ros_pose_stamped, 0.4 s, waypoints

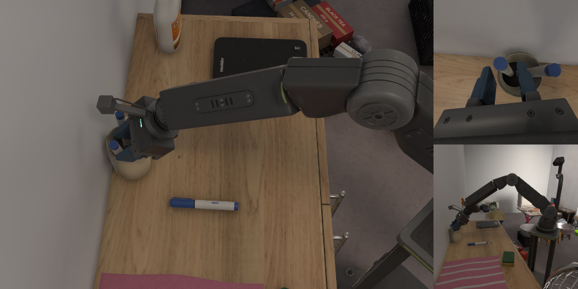R 542 332 125, 44 51 -74, 84 -53 13, 35. Camera 97 518 931, 36 -34 -87, -68 -74 0
pose: {position: {x: 0.5421, y: 0.3320, z: 0.1253}, orientation: {x: -0.804, y: -0.473, z: -0.340, w: 0.118}}
gripper: {position: 0.0355}

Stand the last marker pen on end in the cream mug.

pose: {position: {x: 0.4903, y: 0.2923, z: 0.1354}, orientation: {x: -0.879, y: -0.296, z: -0.322, w: 0.189}}
gripper: {position: 0.0455}
